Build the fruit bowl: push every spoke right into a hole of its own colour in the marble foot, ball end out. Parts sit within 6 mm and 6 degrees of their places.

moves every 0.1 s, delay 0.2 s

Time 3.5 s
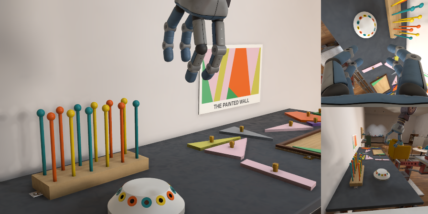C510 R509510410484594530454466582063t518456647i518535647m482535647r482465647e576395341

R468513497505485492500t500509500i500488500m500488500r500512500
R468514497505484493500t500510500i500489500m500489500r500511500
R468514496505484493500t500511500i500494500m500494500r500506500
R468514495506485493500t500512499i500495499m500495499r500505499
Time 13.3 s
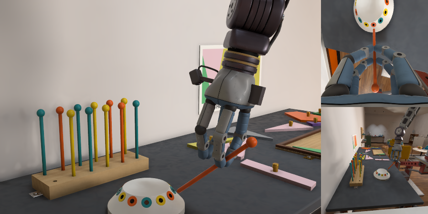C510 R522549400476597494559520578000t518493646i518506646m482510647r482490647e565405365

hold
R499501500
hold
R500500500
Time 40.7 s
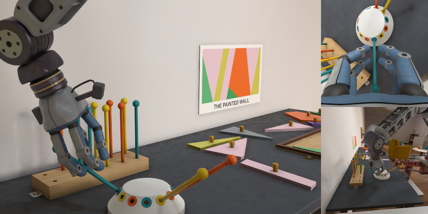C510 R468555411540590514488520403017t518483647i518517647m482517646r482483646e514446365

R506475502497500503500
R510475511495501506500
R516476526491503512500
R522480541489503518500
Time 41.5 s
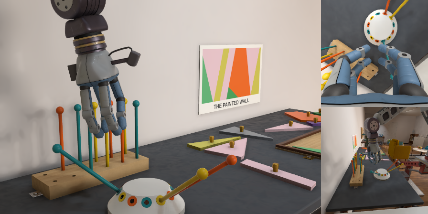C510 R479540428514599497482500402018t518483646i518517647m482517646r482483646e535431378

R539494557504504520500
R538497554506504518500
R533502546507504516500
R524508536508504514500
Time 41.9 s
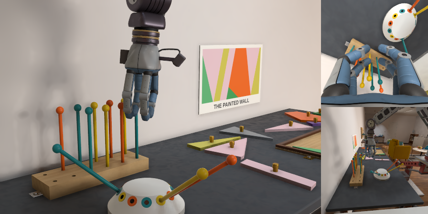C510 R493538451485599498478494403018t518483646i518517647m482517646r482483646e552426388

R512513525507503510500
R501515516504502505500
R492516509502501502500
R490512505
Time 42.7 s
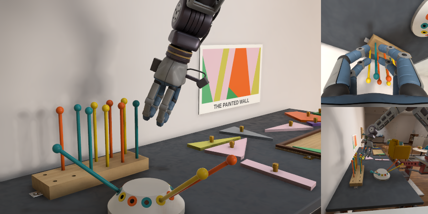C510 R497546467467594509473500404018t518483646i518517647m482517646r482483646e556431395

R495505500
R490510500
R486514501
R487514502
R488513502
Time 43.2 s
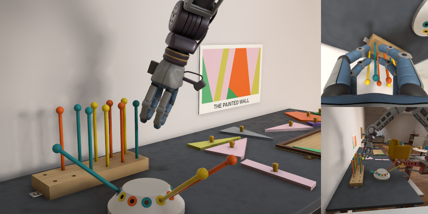C510 R495548467467594509473500404018t518483646i518517647m482517646r482483646e553433396

R491510502
R494506502500500500500
R497504501
hold
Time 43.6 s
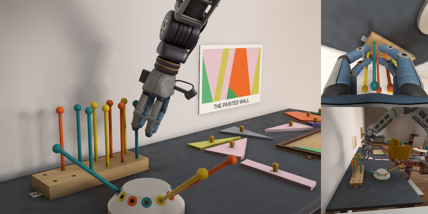C510 R490553468467594509473500404018t518483646i518517647m482517646r482483646e550438397

hold
Rt500501500i500498500m500499500r500501500
Rt500505500i500495500m500496500r500505500
hold
Rt500505500i500495500m500496500r500505500
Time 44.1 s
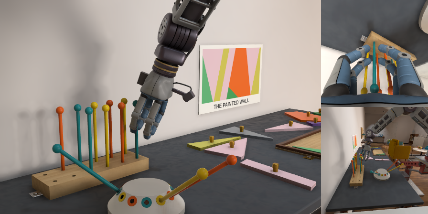C510 R490554468467594509473500404015t518485646i518515647m482516646r482484646e550438398

Rt500505500i500495500m500495500r500505500
Rt500505500i500495500r500505500
Rt500505500i500495500m500495500r500505500
Rt500505500i500495500m500501500r500500499
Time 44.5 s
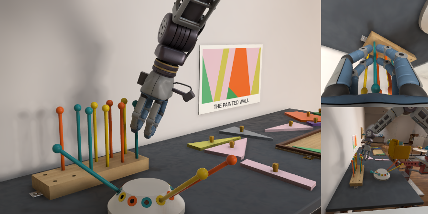C510 R490554468467594509473500404002t518491646i518509647m482511647r482490647e550438398

R500500500t500502499i500496498m500495498r500505498
R500497500t500505497i500490495m500488495r500512495
R500492500t500501498i500496497m500494498r500506498
R500484500
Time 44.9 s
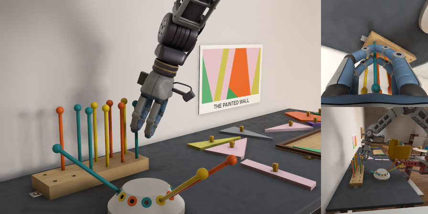C510 R490553468467594509473500404000t518494646i518506646m482511647r482491647e550438397

R500478500m500495498
R500475500
R500477500
R500486500
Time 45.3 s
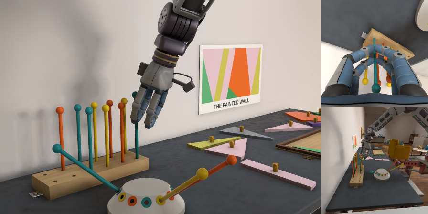C510 R490545468467594509473500404000t518493646i518506646m482511647r482491647e552434395

hold
hold
hold
hold
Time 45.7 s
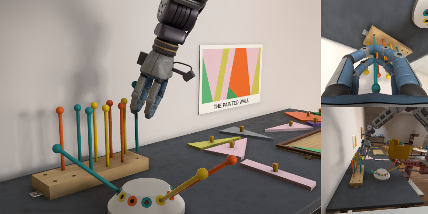C510 R490542468467594509473500404000t518493646i518506646m482511647r482491647e552432394

R499493494500497498500
R498487485501494495500
R497487471502488491500
R496493460504483488500
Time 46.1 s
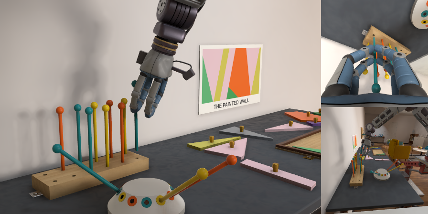C510 R490539466470595508477501403000t518493646i518506646m482511647r482491647e552430392

R496496450505478484500
R497498445506475482500
R498499443507473482500
R499499442508472484500
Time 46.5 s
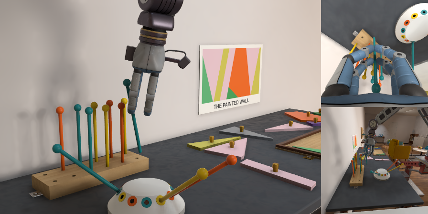C510 R489537447487599509507510401000t518493646i518506646m482511647r482491647e548423380

R499498442509472485500
R499498441509472486500
R499497441509472487500
R500497442509472488500
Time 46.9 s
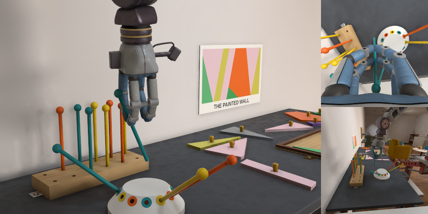C510 R489536423504598520548516414000t518493646i518506646m482511647r482491647e544415364

R502498443509471489500
R504499444509470490500
R506500445508470491500
R507502446507470491500
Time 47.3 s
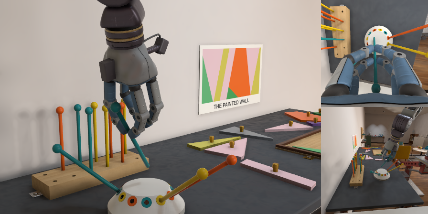C510 R490535400507593535581515443000t518493646i518506646m482511647r482491647e545409348

R509505450507470490500
R511508454506471491500
R512509463505476492500
R510509473503481494500
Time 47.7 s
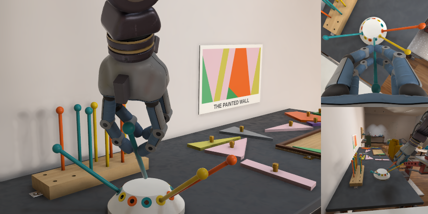C510 R493537380501588547598507484000t518493646i518506646m482511647r482491647e547405336

R506510488502487496500
R503511500501492497500
R501512508
R500511511
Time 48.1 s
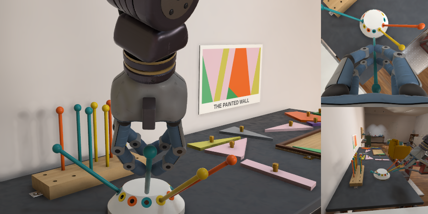C510 R496541373497587550600500505000t518493646i518506646m482511647r482491647e546405332

R500507508
hold
hold
hold
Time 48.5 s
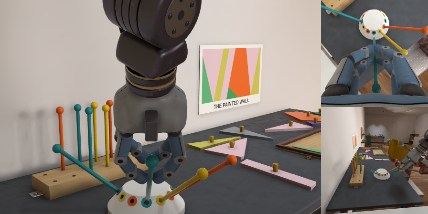C510 R496544376497587550600500505000t518493646i518506646m482511647r482491647e543407334

R498503506500501500500
R496507511501502499500
R496510514
R497510512500501499500
R498508510
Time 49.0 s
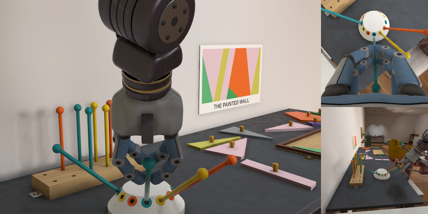C510 R495546380499586551600499504000t518493646i518506646m482511647r482491647e540409337

R499505507
hold
R500501501
hold
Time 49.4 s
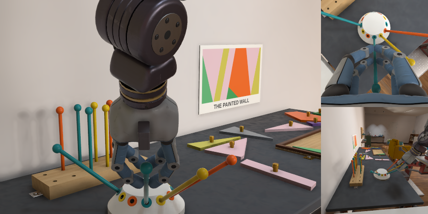C510 R494548383500586550600499503000t518493646i518506646m482511647r482491647e538411339

hold
hold
R501500500
R501501501
R501503503
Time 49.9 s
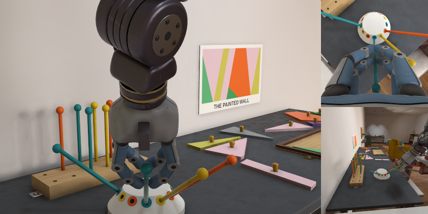C510 R494549383500586550600499503000t518493646i518506646m482511647r482491647e538411339

R500504505
R500506508
R500508511
R500508511
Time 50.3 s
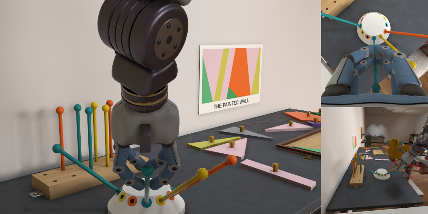C510 R494550385500587550600499503000t518493646i518506646m482511647r482491647e537412340

R499507508
R499505505
hold
R500500502
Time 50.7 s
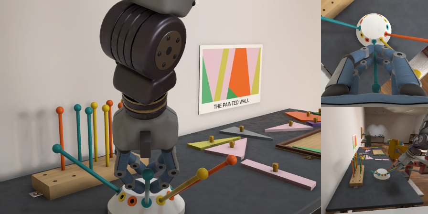C510 R494553388500587550600498503000t518493646i518506646m482511647r482491647e534414343

hold
hold
hold
Rt500501500i500498499m500495498r500504498
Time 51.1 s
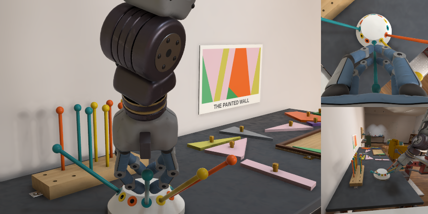C510 R494553389500586550600499503000t518493646i518506646m482511647r482491647e534414344

Rt500497500i500503500m500500499r500500499
Rt500492501i500508501m500504500r500495500
Rt500491501i500510501m500505500r500493500
Rm500505500r500493500
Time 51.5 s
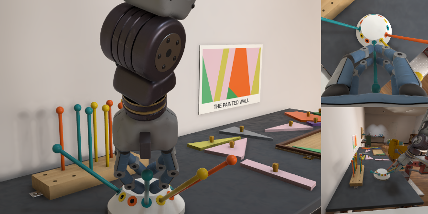C510 R494553389500586550600499503003t518490646i518509646m482512647r482489646e534414343

Rt500497500r500496500
hold
hold
R500496500
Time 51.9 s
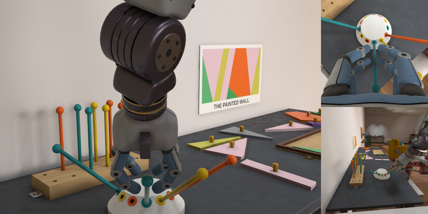C510 R494553389500586550600499503017t518484647i518516647m482517647r482483646e534414343

R500487500
R500479502500502501500
R500474505499506502500
R501473512497513506500
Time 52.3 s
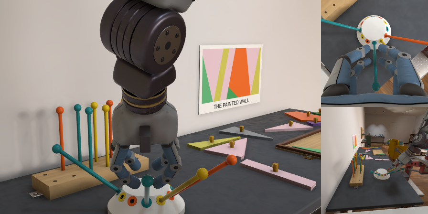C510 R494549389500586550600499502017t518484647i518517647m482517647r482483646e538411342

R502475520495522510500
R501480529493528512500
R499486536492530512500
R499492542492530511500
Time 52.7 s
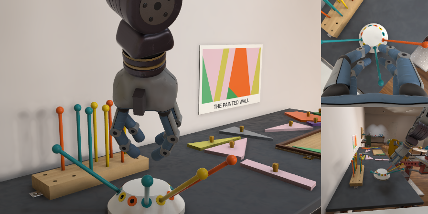C510 R495539396502590544596510474017t518484647i518517647m482517647r482483646e546407345

R499496546492530511500
R499497548491530512500
R499497550491529513500
R500498551491528513500
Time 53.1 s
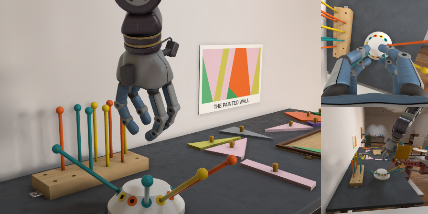C510 R494536414503595532574519435017t518483647i518517647m482517647r482483646e547410356

R501498552491527513500
R501498552491527514500
R502499552491526515500
R503500550491525516500
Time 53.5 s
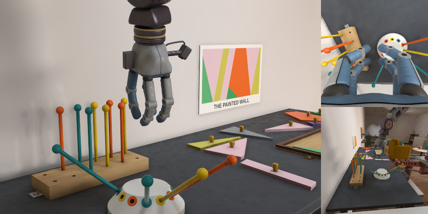C510 R494536435495598519538519410017t518483647i518517647m482517647r482483646e549415370

R503502548490524517500
R502506540490521516500
R500512529490518515500
R496516519492513512500
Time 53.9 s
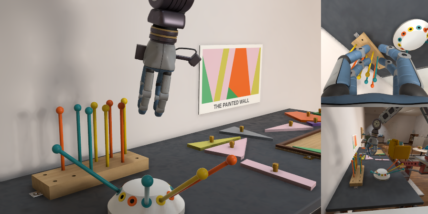C510 R495537454478597509502510401017t518483647i518517647m482517647r482483646e554422384

R491518513494509508500
R487517508497505505500
R488515504
R491510501
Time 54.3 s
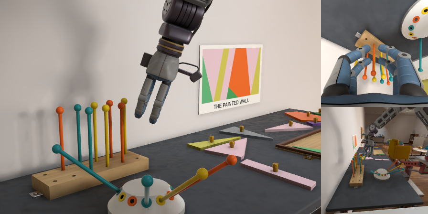C510 R491544460466594504487500401017t518483647i518517647m482517647r482483646e553429392

hold
hold
R500500500
hold
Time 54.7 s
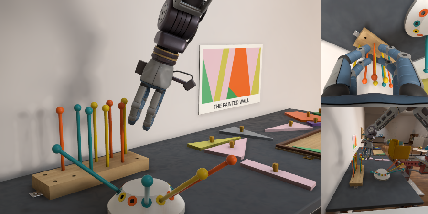C510 R489546460466594505487500401017t518483647i518517647m482517647r482483646e552431393

R497502501
R493507502500500499500
R489511502499500499500
R487513502
R487512502
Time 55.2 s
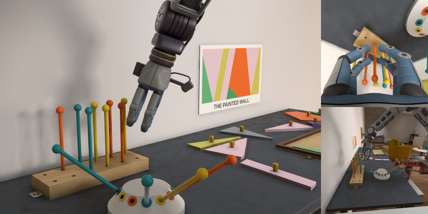C510 R487549461467594504487500401017t518483647i518517647m482517647r482483646e550434394

R489511502
R493508501
R496505500
hold
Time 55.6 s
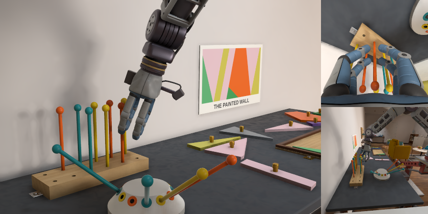C510 R482553462467594504487499401017t518483647i518517647m482517647r482483646e546438395

hold
Rt500502500i500498500m500498500r500501500
Rt500505500i500495500m500495500r500505500
Ri500495500
Rt500505500i500494500m500495500r500505500
Rt500505500i500494500m500495500r500505500
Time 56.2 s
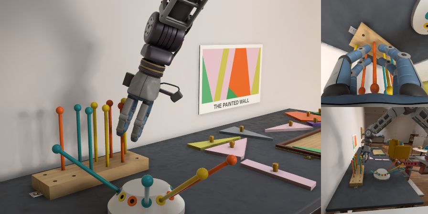C510 R482553462467594504487499401012t518487647i518514647m482514647r482485647e546439395

Rt500505500i500494500m500495500r500505500
Rt500505500i500494500m500495500r500505500
Rt500501500i500498499m500497499r500503499
Rt500504498i500493496m500491496r500508496
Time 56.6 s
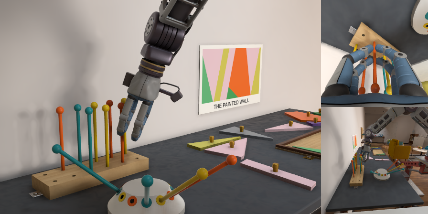C510 R482553462467594504487499401000t518492647i518508647m482511647r482489647e546439395

R500497500t500508495i500487492m500485492r500515492
R500493500t500511494i500483491m500481491r500519491
R500484501t500504498i500493497m500491496r500509496
R500478500t500500499i500498499m500495498r500505498
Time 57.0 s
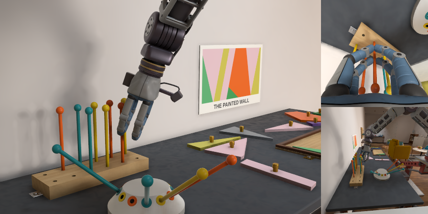C510 R482553462467594504487499401000t518494646i518505645m482509647r482491646e546438395

R500474500i500499499
R500478500m500495498r500505498
R500485500i500498499
R500495500
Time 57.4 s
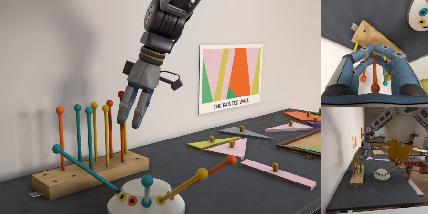C510 R482544462467594504487499401000t518492646i518506645m482510647r482490647e548434392

hold
hold
hold
R499492496500498498500
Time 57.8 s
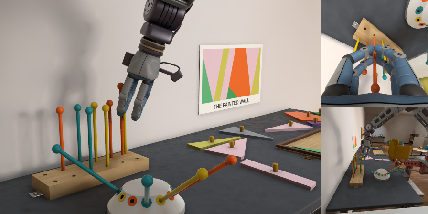C510 R482542462467594504487499401000t518493645i518506645m482510647r482490647e548433392

R498484490500496496500t500502500i500497499
R497479479501491492500
R497481467502486487500
R494485455503482484500
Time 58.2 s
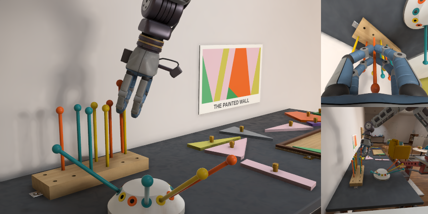C510 R481537459470595503491500400000t518493646i518506645m482510647r482490647e548430389

R491490447504480482500t500502499
R488495442505479482500
R485498441506479483500
R484500441506479485500
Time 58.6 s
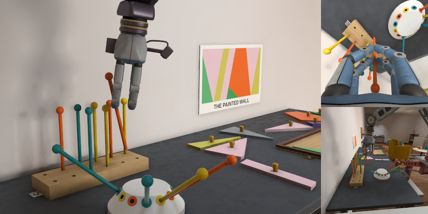C510 R479532440492600503517504402000t518493646i518506646m482510647r482490647e542424376

R485502440506479486500
R487502440506479488500
R488503440507479488500
R490503440508478488500
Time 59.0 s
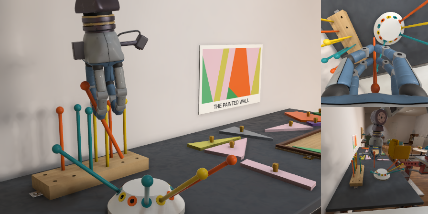C510 R474532416511599513547506412000t518493646i518506646m482510647r482490647e534421361

R493504441509478489500
R499507445508478489500
R503510450508479489500
R507513460507482490500
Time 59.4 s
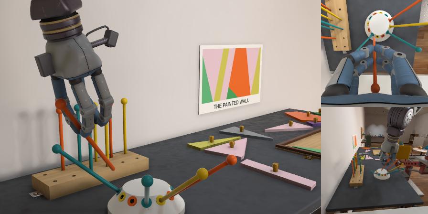C510 R470533392520594529573506432000t518493646i518506646m482510647r482490647e530418345

R509514472506486492500
R510515487503491495500
R509514499502495497500
R508513508
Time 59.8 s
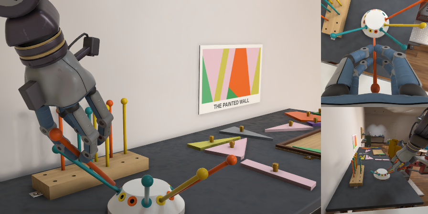C510 R473538378523587543587501451000t518493646i518506646m482510647r482490647e527419336

R506511510500499500500
R504506507
hold
hold
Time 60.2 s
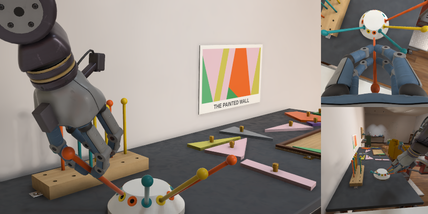C510 R476543381523586545589500454000t518493646i518506646m482510647r482490647e526420338

R500500500
R500501501
R501504504500501499500
R503508508
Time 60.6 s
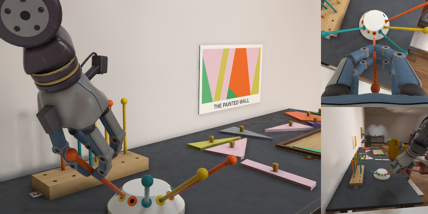C510 R476543381523587545589500454000t518493646i518506646m482510647r482490647e526420338

R505511510501501499500
R506511511
R504509508
R503505506
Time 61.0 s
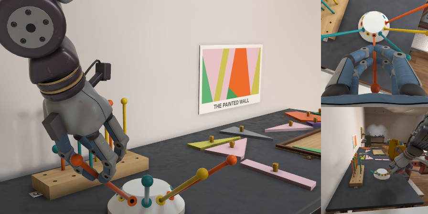C510 R478547384524586545588499453000t518493646i518506646m482510647r482490647e524422341

hold
hold
hold
R500500501
